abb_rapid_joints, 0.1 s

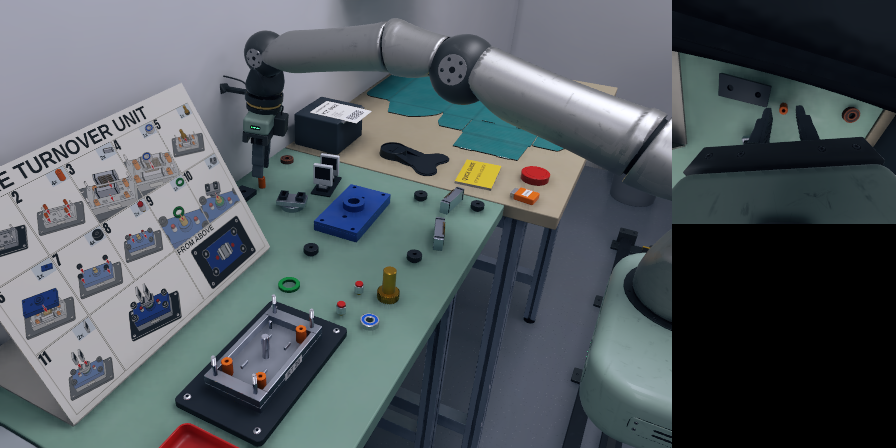R joints 10 72 17 31 -14 73 -22, 790 -64 906, 9 3 -99, 34 -94 0, 33. Torso joints 536. Base. Camera 157 808 1467, 39 -74 -54, -88 -48 1
MoveAbsJ [9.9,72.2,16.6,31.0,-13.9,72.6,-21.5], vmax, fine, tool0;
g_MoveTo 33.4;
Set_torso [536.1];
Set_base [0.0,0.0,0.0];

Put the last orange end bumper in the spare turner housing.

MoveAbsJ [9.9,72.5,16.5,31.2,-13.9,72.1,-21.5], vmax, fine, tool0;
Set_base [0.0,-0.2,0.0];
